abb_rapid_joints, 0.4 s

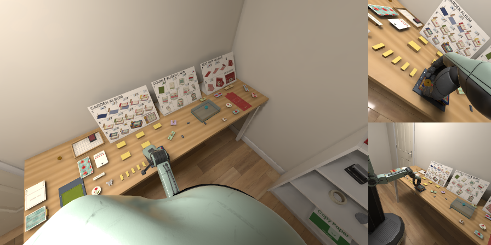R joints -58 -5 105 9 -64 -15, 287 420 59, 1 2 -100, 32 95 2, 27, tips 19 33 149, 31 80 150, 8 79 149, -13 49 80. Torso joints 754. Base. Head 33 52. Camera 93 41 928, 52 34 -79, 54 -84 0
MoveAbsJ [-57.9,-4.7,105.3,9.2,-63.6,-14.9], vmax, fine, tool0;
g_MoveTo 27.4;
Set_thumb [19.2,32.8,148.6];
Set_index [30.7,79.6,149.8];
Set_middle [8.5,79.0,149.3];
Set_ring [-13.4,48.6,79.7];
Set_torso [754.2];
Set_base [0.0,0.0,0.0];
Set_head [33.0,51.9];

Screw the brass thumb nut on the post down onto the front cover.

MoveAbsJ [-50.6,0.7,99.5,28.4,-74.4,-49.4], vmax, fine, tool0;
g_MoveTo 27.7;
Set_thumb [19.3,32.0,148.7];
Set_index [30.7,80.1,149.7];
Set_middle [8.5,79.1,149.3];
Set_ring [-13.4,48.6,79.8];
Set_base [0.1,0.0,0.0];
